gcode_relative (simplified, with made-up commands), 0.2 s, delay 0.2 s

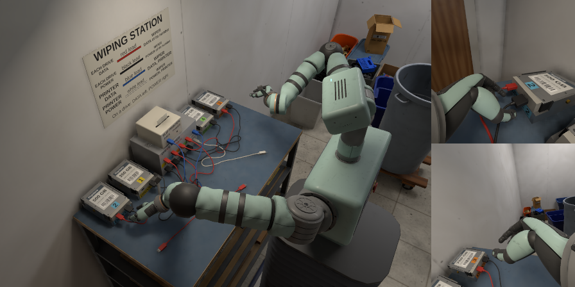R 481 -309 232, 86 -3 -51, -4 -100 0, 7, tips 13 25 104, 13 54 105, 5 36 62. L 613 332 44, 75 0 -66, -1 -100 0, 20, tips 12 -17 104, 12 -63 105, 5 -37 62. Base. Camera -26 766 1132, 38 -59 -71, -84 -54 0

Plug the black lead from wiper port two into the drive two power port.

T1 G91 G1 X0.0 Y0.0 Z0.0 A0.0 B0.0 C0.0 S7.5
T2 G91 G1 X0.8 Y-0.2 Z-0.5 A0.0 B0.0 C0.0 S4.5
T2 M100 (thumb) 0.0 -8.4 0.0
T2 M100 (index) 1.0 8.6 0.0
